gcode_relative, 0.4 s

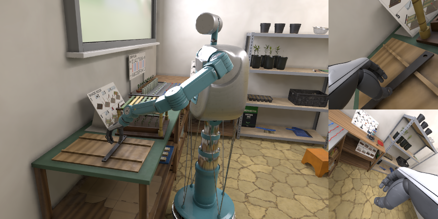R -152 -789 1093, 1 -1 -100, -70 -72 0, 27, tips 15 26 125, 21 68 126, 4 68 125. L 595 223 861, 0 0 -100, -98 20 0, 26, tips 15 -26 125, 21 -67 125, 4 -67 125. Base. Camera 342 1407 1456, -2 -95 -32, -100 1 3

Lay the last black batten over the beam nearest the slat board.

T1 G91 G1 X0.0 Y0.0 Z0.0 A0.0 B0.0 C0.0 S27.8
T2 G91 G1 X0.0 Y0.0 Z0.0 A0.0 B0.0 C0.0 S25.8
